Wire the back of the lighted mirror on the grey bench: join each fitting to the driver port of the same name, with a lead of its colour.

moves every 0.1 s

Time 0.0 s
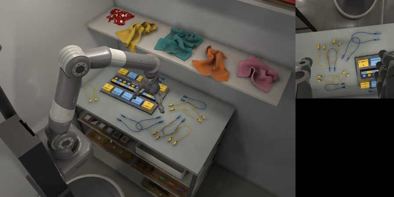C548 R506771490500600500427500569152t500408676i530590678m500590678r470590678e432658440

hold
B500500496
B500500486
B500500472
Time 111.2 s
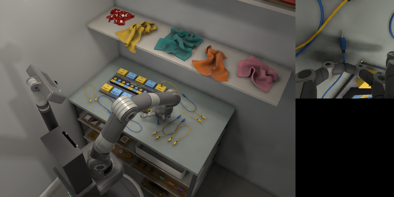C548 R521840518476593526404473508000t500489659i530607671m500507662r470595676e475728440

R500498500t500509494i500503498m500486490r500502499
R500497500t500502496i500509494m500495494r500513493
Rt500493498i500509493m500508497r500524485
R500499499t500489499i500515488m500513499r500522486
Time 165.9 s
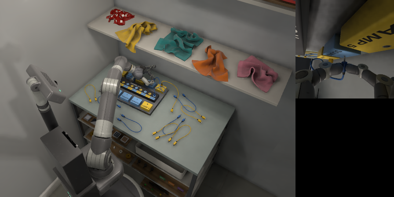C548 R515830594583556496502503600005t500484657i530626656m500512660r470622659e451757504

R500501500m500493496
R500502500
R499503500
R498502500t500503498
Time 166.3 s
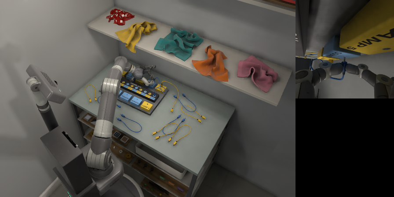C548 R515830594583556496502503600005t500484657i530626656m500512660r470622659e451758504

R497502500
R497500500e503501500
R496500500
R495500500
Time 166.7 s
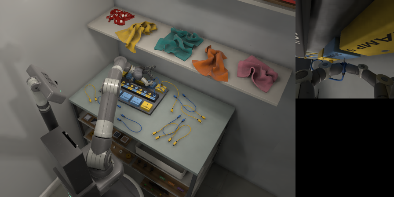C548 R514831594583556496503503600006t500483657i530626656m500512660r470622659e452758504

hold
hold
Rt500503498
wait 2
R498497502500503501500
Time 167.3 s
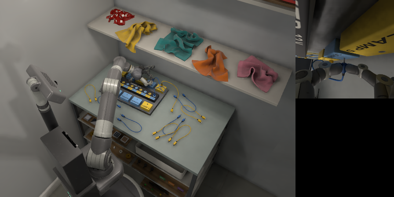C548 R513831594583556496502503600006t500483657i530626656m500512660r470622659e451758504

R494495504501506501500
R490496506501509502500
R487498507501512503500
R486499509501513503500
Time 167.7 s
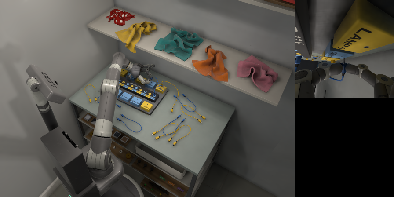C548 R509829596580559486516502599006t500483657i530626656m500512660r470622660e448766510

R486501508501512503500
R490506505501508502500
R495509502
R498506501500501499500
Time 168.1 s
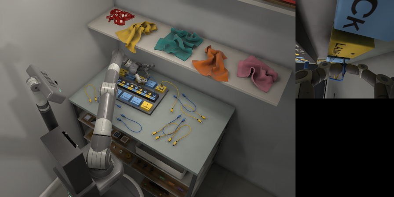C548 R505832599575562477528501596006t500483657i530626656m500512660r470622660e445778516

R497501501
R497500501
R498499500
R497499501
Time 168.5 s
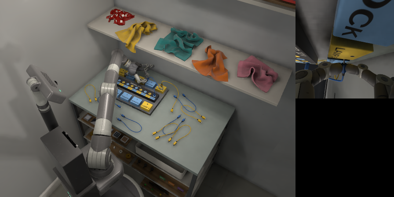C548 R504832599576561477528501596006t500483657i530626656m500512660r470622660e444779517

R496498501
R495498501
R495498501
hold
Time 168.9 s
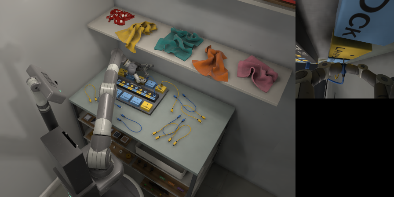C548 R503831599576561477528501596006t500482658i530626656m500512660r470622660e444779517

hold
hold
hold
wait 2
R500500500
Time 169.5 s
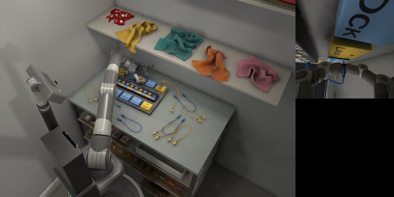C548 R503831599576561477528501596006t500482658i530626656m500512660r470622660e444779517

R501500500
R501501500
R501502500
R501502499
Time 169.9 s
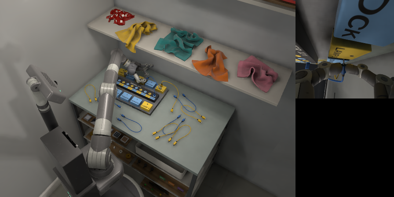C548 R503831599576561477528501596006t500482658i530626656m500511660r470622660e444779517

hold
hold
R498498501502500507500
R494496501505500516500
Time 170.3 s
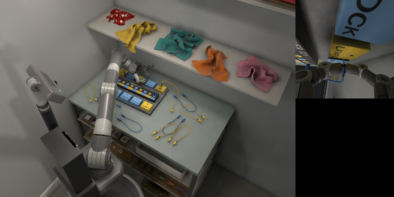C548 R502831600571567479528501596006t500482657i530626656m500511660r470622660e445778517

R491496501508500525500
R487497502510500532500
R486499503511500535500
R485501503511500535500
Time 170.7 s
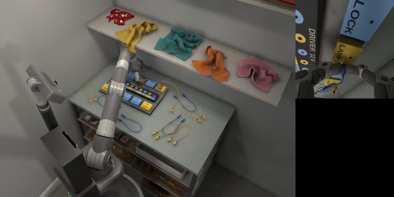C548 R495831601533594491528499596006t500482657i530626656m500511660r470622660e457770510

R486502503510500533500
R488502503509500528500
R493502502506500517500
R498502501
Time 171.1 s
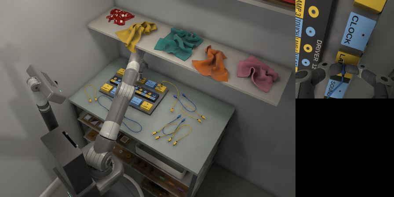C548 R490832602501600502528498596006t500482657i530626656m500511660r470622660e470768504

R499503500
hold
hold
hold
R500500500t500503498m500495497
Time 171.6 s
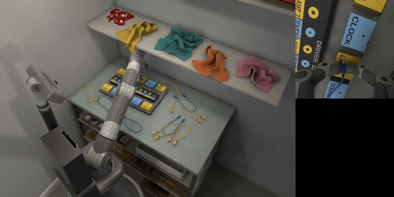C548 R490833602501600502528498596006t500482657i530626656m500511660r470622660e471767504

Rt500501499m500498499
Rt500499500m500501500
Rt500498500m500502500
Rt500496500m500504500
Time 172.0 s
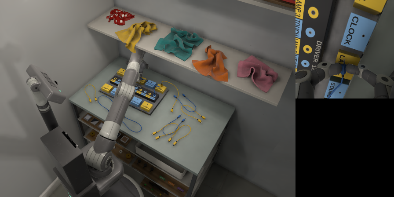C548 R490833602501600502528498596008t500481657i530626656m500513660r470622660e471767504

Rt500495500m500505500
Rt500495500i500499501m500507500r500501499
Rt500498500r500502498
hold
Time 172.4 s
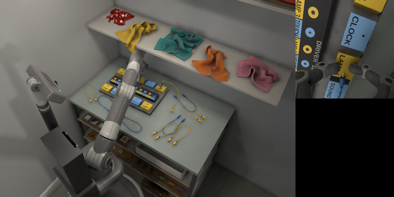C548 R490833602501600502528498596019t500477657i530626656m500519660r470622660e471767504

Rr500503497
Rt500501501r500504496
hold
R501500500500500501500r500505496
R503500499503500507500r500503497
R504501498505500513500r500503497e526500488
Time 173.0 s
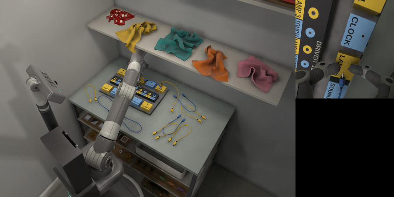C548 R490833602496600504528498596019t500478658i530625656m500520660r470624658e473767503

R507500497506499515500r500501499e530503485
R506500498507499516500e528504486
R505500498507500516500
R506500498507499515500
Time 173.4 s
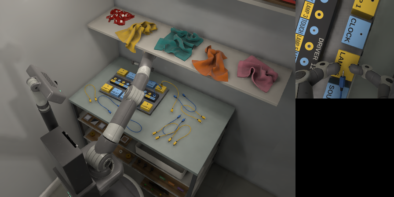C548 R492833602474596514528494596019t500478658i530625656m500520660r470625657e485769497

R503500499504499510500
R501500500
hold
hold
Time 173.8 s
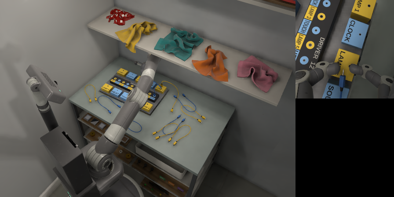C548 R493833602466592517528493596019t500478658i530625656m500520660r470625657e488771495

R507499497501504506500
R513499495502508512500
R519500494502510515500
R517500495502510515500
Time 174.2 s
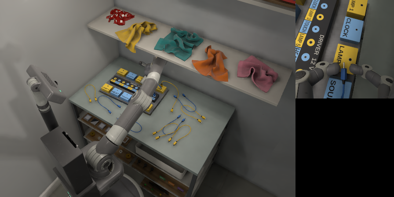C548 R497833600455586523538496592019t500478658i530625656m500520660r470625657e495773491

R513502496503508512500
R510506496502505508500
R504504498501502504500
hold
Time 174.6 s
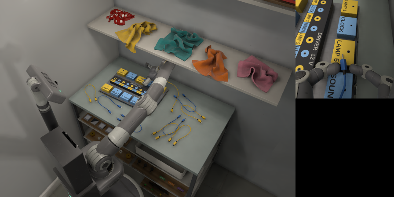C548 R501834599446579529546498589019t500478658i530625656m500520660r470625657e501776487

hold
R501501500
hold
hold
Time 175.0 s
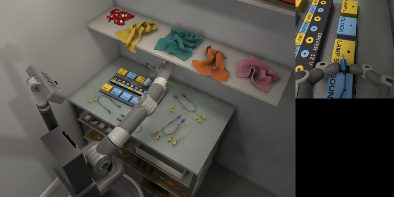C548 R501834599446579529546498589019t500478658i530625656m500520660r470625657e501776487

R500501500501501500500t500505500m500495500
R499501500501502500500
Rm500495500
Rt500504500m500495500
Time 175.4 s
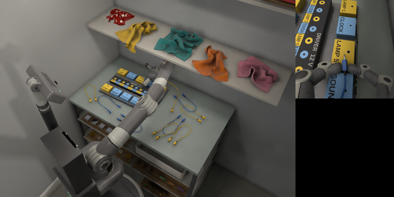C548 R501835599447579531548497588011t500482658i530625656m500516660r470625657e501775486

Rt500501499i500499501m500496498r500499501
Rt500505496i500496503m500489494r500495505
Rt500510493i500492507m500482489r500493506
Rt500507495i500493506m500488493r500492506
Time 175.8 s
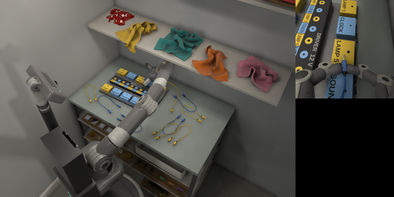C548 R501835599447579531547497588006t500484656i530620661m500513659r470618663e501775486

Rt500505498i500492506m500492496r500490508
Ri500492506r500493505
Ri500508493r500505496
Rr500505496
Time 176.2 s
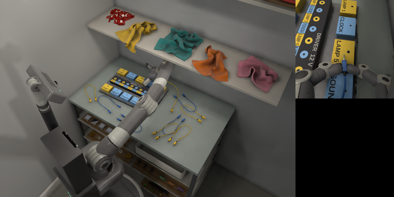C548 R501835599447579531547497588006t500484656i530618663m500513659r470613667e501775486

Rr500508494
Ri500505495r500509493
Rr500508493
hold
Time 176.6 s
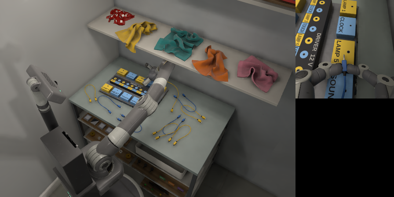C548 R501835599447579531547497588006t500484656i530625656m500513659r470621660e501775486

Rr500505496
hold
hold
hold
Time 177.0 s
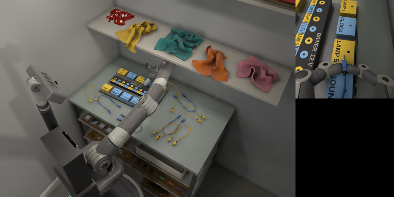C548 R501835599447579531547497588006t500484656i530626655m500513659r470625657e501775486

R501498500499500498500
R501495500498500495500
R502493499495498489500
R504494498492497482500
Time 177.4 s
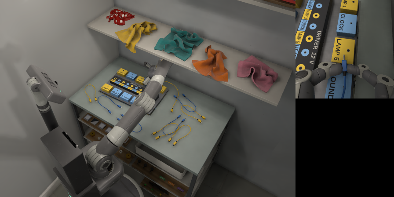C548 R502833598453584527546497589006t500484656i530626655m500513659r470626656e498772488

R504495498489496475500
R505495497487495469500
R505495498486494467500
R506495498486494466500
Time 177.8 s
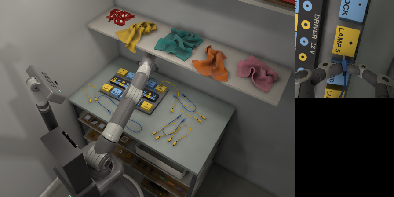C548 R505831597491599508538496592006t500484656i530626655m500513659r470626656e482767497

R507494498488494465500
R507493497489494465500
R508493497489495465500
R507494497490496465500e464497511
